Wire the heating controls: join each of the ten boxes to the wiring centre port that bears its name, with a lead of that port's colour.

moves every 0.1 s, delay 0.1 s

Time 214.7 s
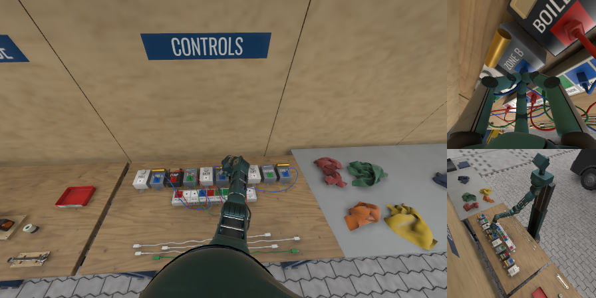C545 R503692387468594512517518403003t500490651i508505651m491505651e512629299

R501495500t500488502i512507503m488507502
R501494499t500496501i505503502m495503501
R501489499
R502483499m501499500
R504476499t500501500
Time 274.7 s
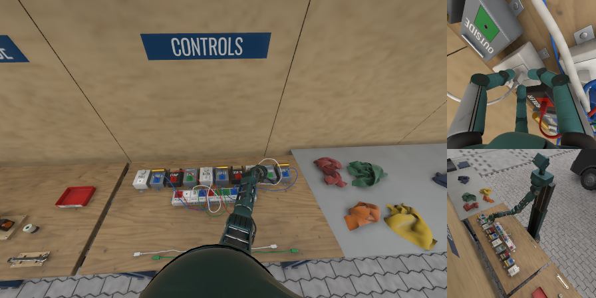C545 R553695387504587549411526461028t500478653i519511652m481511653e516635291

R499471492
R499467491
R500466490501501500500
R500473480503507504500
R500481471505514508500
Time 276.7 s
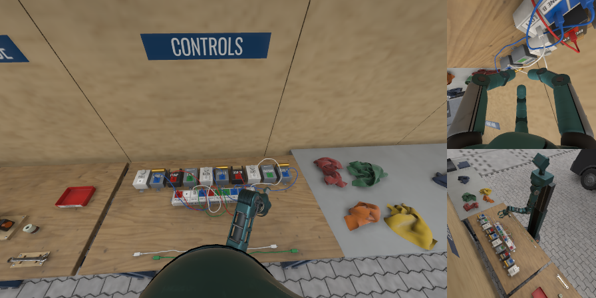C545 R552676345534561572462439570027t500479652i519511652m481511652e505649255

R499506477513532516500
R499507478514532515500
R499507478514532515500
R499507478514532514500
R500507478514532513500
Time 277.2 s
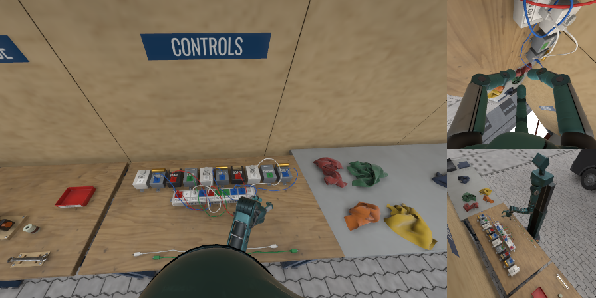C545 R552680332557558558525420555027t500479652i519511652m481511652e503650248

R500508478515533513500
R500508478516533512500
R501509479516533512500
R501509479515532511500
R501510479516533511500
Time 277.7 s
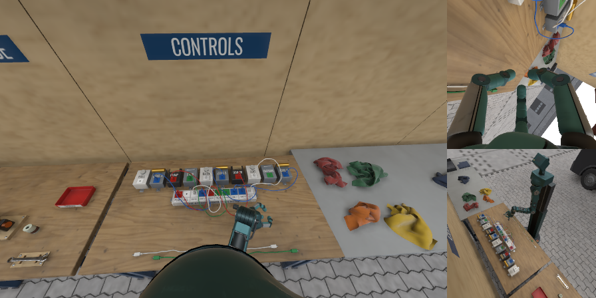C545 R553684320571560537562422507027t500479652i519511652m481511652e500650240

R501511479516533511500
R502512480516533511500
R503513480516532511500
R503516478515532510500
R504519477515532510500
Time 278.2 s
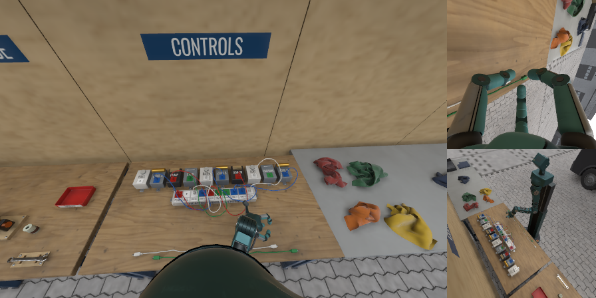C545 R554690309572568512563441450027t500479652i519511652m481511652e497649233

R506524476511526507500
R507526477507517504500
R505520482503508502500
R503512489
R501505496501500500500
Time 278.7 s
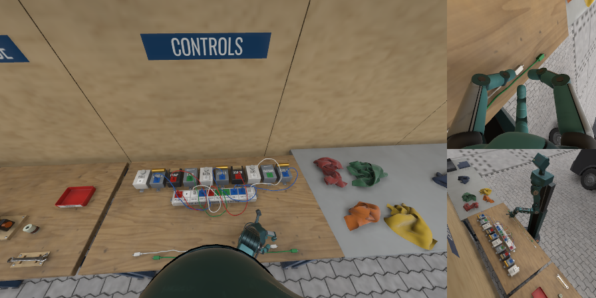C545 R557701298566575497543459420027t500479652i519511652m481511652e492648229

R500502499
hold
hold
R510511496501496499500
R518522492504492499500
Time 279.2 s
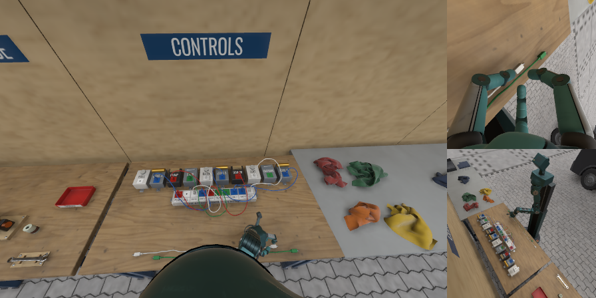C545 R557702296566575497543459420027t500479652i519511652m481511652e491648228

R518525493506492497500
R512519498508495494500
R507514500
R505510500t500503500i498499500m502499500
R503506501501500500500t500505500i496498500m504498500
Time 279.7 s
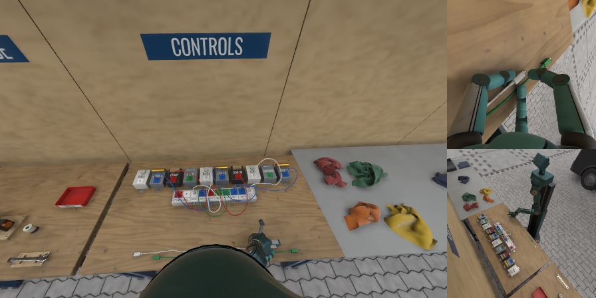C545 R564712295570571510549464421027t500479652i519511652m481511652e487647230

Rt500505500
R501507501500500500500i496498500
R501509501t500499500i496498500m497502501
Rt500499500i496498500
Ri496498500m497502502
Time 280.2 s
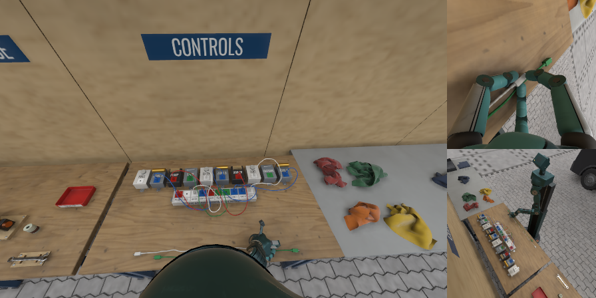C545 R565713295571570511548464420016t500484652i514508652m486508651e488648231

R500508501t500498501i496498500m496502502
R500508501i496498500
Ri496498500
Ri496497500m495503503
Ri496497500
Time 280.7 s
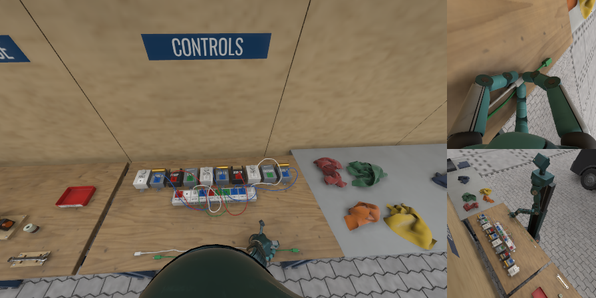C545 R565713295571569511548464420012t500484651i509505653m486508650e488648231

Rt500499501i498499499m497502502
Rt500504498i492496495m503498499
R500507501
R500500501m503498500
R499491501499500503500
R496478502495501506500
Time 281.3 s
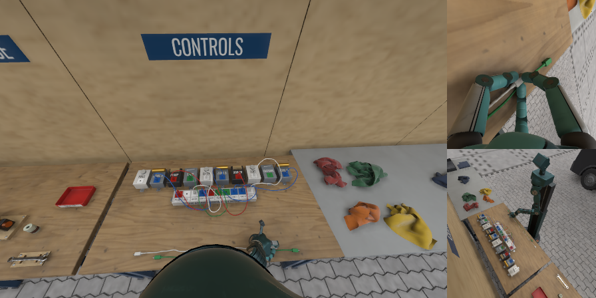C545 R565713295571570511548463420010t500485651i507504652m486508650e488648231

R494469501491502508500t500505498i494497497m505497498
R495476499493503506500t500506498i494497497m506496497
R498490498497502503500t500507497i494496496m507496496
Rt500508497i493496496m508495496
Rt500507497
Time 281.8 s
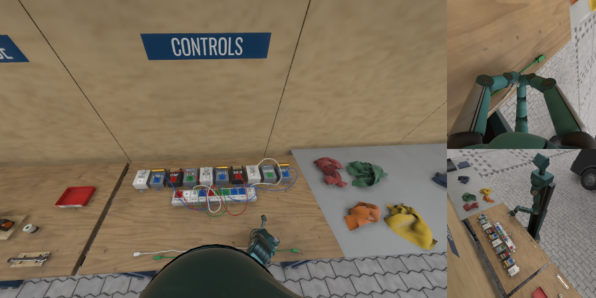C545 R563703294564576503550461422005t500486651i502501650m486508651e489648231

hold
Rt500507497
R495494503497497500500t500511495i490494492m513493493
R489485506493493501500i489494492
R483476509490486499500t500512494i488493492m514492492
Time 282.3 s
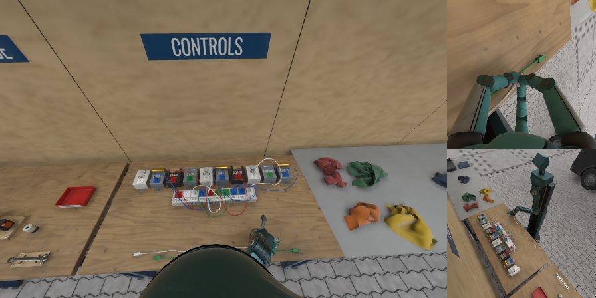C545 R562703295564577502551460424004t500486651i501501649m486508651e490648231

R479472510487480496500
R477473511486476494500t500512494
R478476512487474493500t500514492i487493490m516490490
R478480512488473493500t500516491i485492488m519489488
R477482511488473492500i484491487m520488487
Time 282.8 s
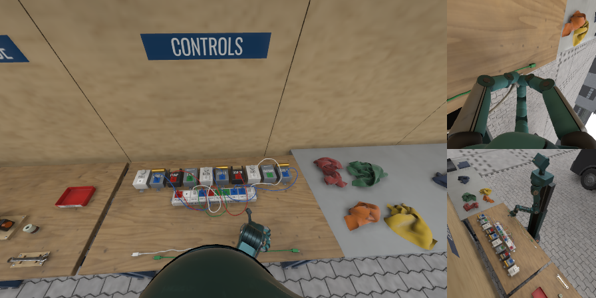C545 R552690300568573510568442455003t500487651i500500649m486508651e494648229

R476485511489473492500t500517491m520488487
R476486511490473492500
R476488511490473492500
R476490511490473492500
R475491512491473492500
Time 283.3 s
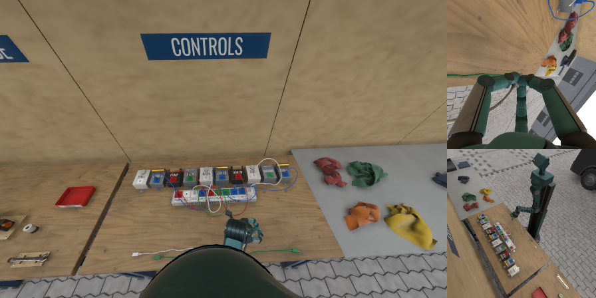C545 R540682306569566530569428502003t500487651i500500649m486508650e498648227

R475492512491473491500
R475493511492473491500
R475495510492473491500t500515492i487493490m517489490
R474496510493472491500t500516491i486493489m518489489
R474496510494472490500t500512493i490495493m513491492
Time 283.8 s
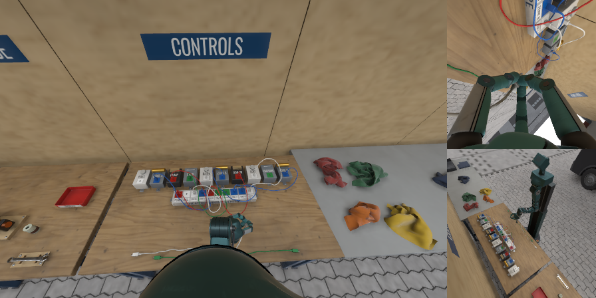C545 R526678312559562551546422542003t500487651i500500649m486508651e502648227

R475497509494473490500t500512494i491495494m513491493
R475497510494473490500m513491493
R475497511494473489500m513491492
R475497511495472489500m513491492
R474497511495473488500m513491492
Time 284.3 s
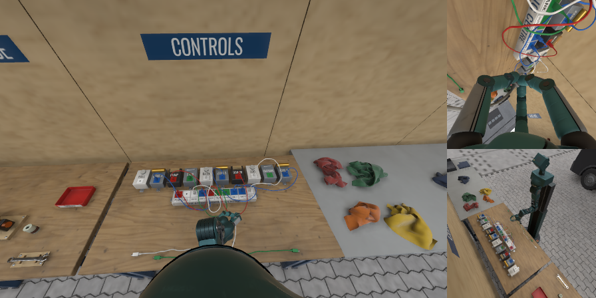C545 R514676317542560568509422562003t500487651i500500649m486508651e506648228

R474497511496473487500i491496493m513491492
R474497512496473487500m513491492
R474496512495473487500i491496494m513491492
R473496513495474486500i491496494m513491492
R472496514495475485500i491496494m513491492
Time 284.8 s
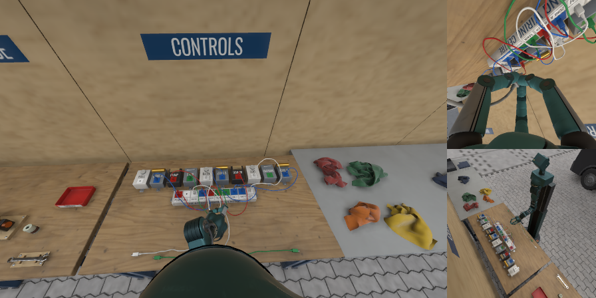C545 R499674324517559579457432560003t500487651i500500649m486508651e507649232

R471496514495475484500i491496494m513490492
R470496514494475483500i491496494m513490492
R470496514494476483500i491496494m513490492
R470496514494477483500i491496494m513490492
R469497514493477482500i491496494m513490492
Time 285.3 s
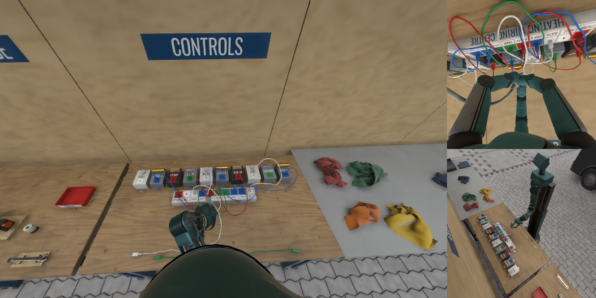C545 R483672331500564577419455538003t500487651i500500649m486508651e503650242

R469498514492477481500t499513493i491496494m513490492
R470500515492478481500t499513493i491496494m513490492
R471502515492478481500t499513493i491496494m513490492
R471506516491478481500t500512494i489494492
R472509516491479481500
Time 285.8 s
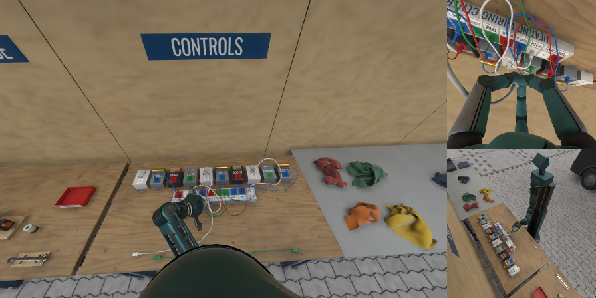C545 R468672338495575566401489505003t500487651i500500649m486508651e494649253

R473514517491479481500
R475518518490479481500
R477525521491481483500i488493492
R479532523493484486500t500514493i486492490m517490490
R483535521495490491500t500516491i484491487m519489488
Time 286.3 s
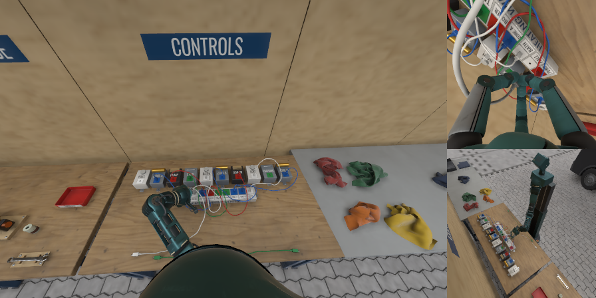C545 R455679346500585553406517471003t500487651i500500649m486508651e483645264

R488532517t500518490i483490485m521488486
R493523512
R497514506i483490486
R499505503t500517491i484491487m520488488
Rt500512494i489494492m514492492
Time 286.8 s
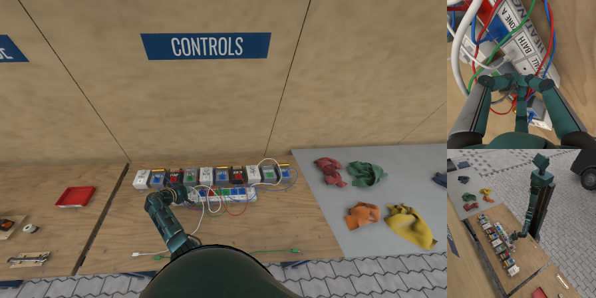C545 R449694354503588548412525459003t500487651i499500649m486508651e476641271

R500500500
hold
hold
hold
hold
R501505500498499499500
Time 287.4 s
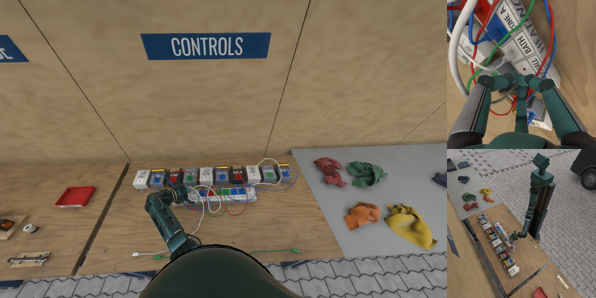C545 R449695355503588548412525459003t500487652i500500649m486508651e476641272

R501510501497497498500t500511494i491495493m513493493
R499510502t500511495i491495494m512493494
R498508504499499500500t500510495i492495494m511493494
R497506504
R497505504i492496495
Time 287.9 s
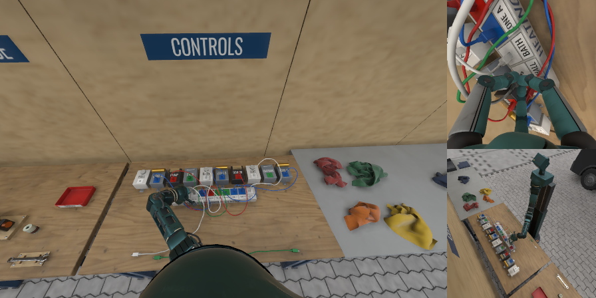C545 R448698356503589545414525456003t500487652i500500649m486508651e475640273

R497504504m511494494
R497504504t500511494i491495493m512493493
R498504503t500512494i489494492m514492492
R498504502t500514493i488493491m516491491
R498505500
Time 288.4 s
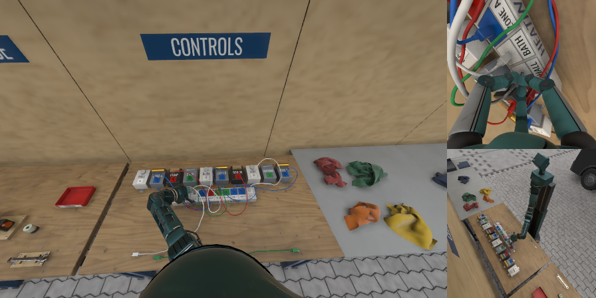C545 R447700357503589545413525457003t500487652i500500649m486508651e474639275

R499507500m515491491
hold
hold
hold
R499507500t500516492i486492489m518490489
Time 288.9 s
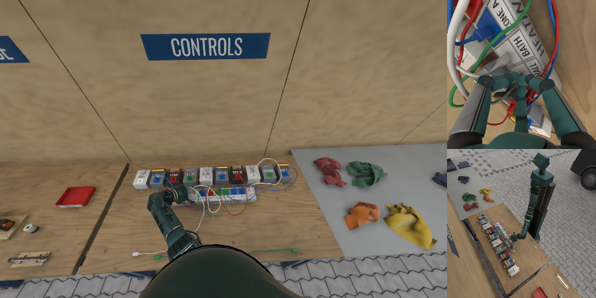C545 R447701357502589546413525457003t500487652i500500649m486508651e473639276

R499509500t500518490i483490486m520488487
R499510499m521488486
R499511500
hold
hold
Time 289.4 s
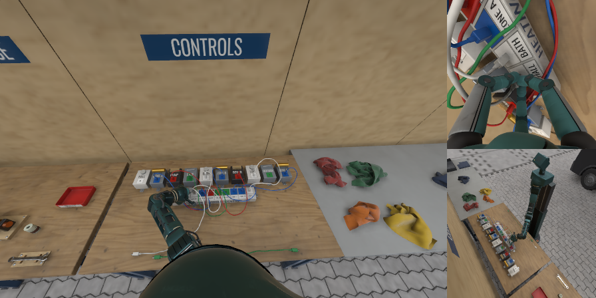C545 R447702357502589546413525457003t500487652i499499648m487508651e473639276

R500506499499500499500t500521487i480488482m524486483
R500503498500500500500t500523485i477487479m527484480
R500503498t500518490i486492487m521488487
Rt500505497i502501499m509495497
Rt500497501i515508504m499500502
Rt500496501i517510505m498501502
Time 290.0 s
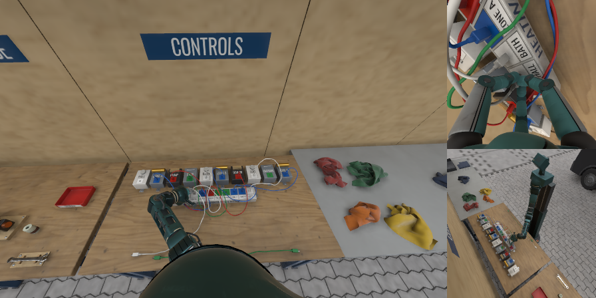C545 R447701356502588547413525457003t500487652i499500648m487508651e474640274

Rt500496501i516509505
Ri507504501
Rt500499500i501501500
R500501500t500498500i501501500m497502500
R500498502497501499500m496502500
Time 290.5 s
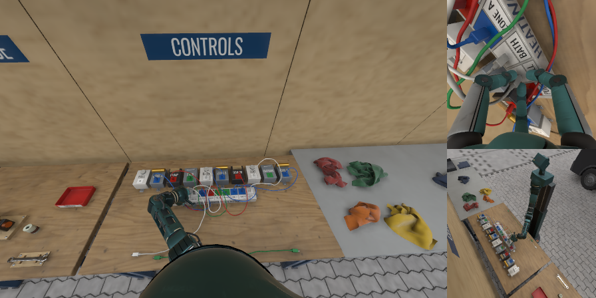C545 R447702356502588547413524457019t500482653i516509652m485509653e474640274

R499495504496501500500
R498493506495502500500m496502501
R498492506495502501500m496502501
R499491506495502501500
R499491506496502501500
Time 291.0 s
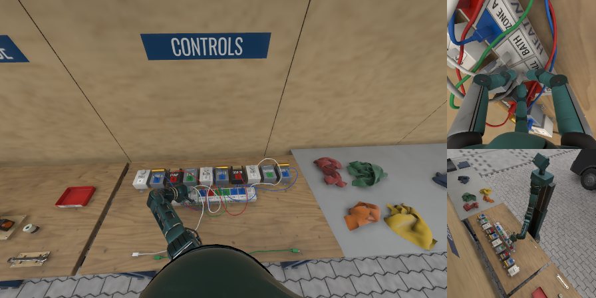C545 R447700357502591541412521458022t500480653i517510653m484509652e473638277

R500491506495502500500
R500492505495502500500t500500499m501499500
R500495506
R500498505
R501500504
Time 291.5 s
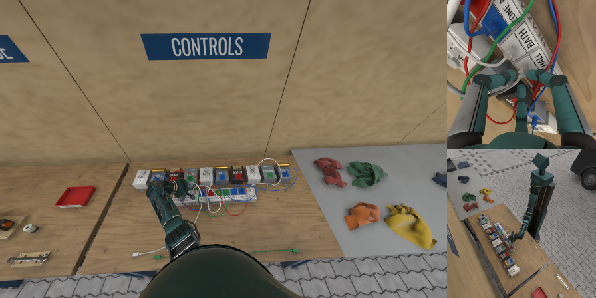C545 R447696360503594534411517459024t500480652i517510653m482511653e471635282

hold
R500500500
Rt500501501i497498500m503498500
Rt500504501i495497500m505497500
hold
